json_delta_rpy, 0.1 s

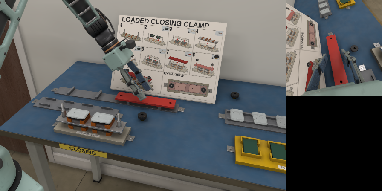R 593 15 64, 20 -55 -81, -94 -34 0, 57. Base. Camera -45 -455 549, 68 50 -54, 59 -81 0

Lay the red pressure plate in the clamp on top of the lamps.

{"arm": {"position": {"x": 0.0, "y": -0.2, "z": -4.0}}}
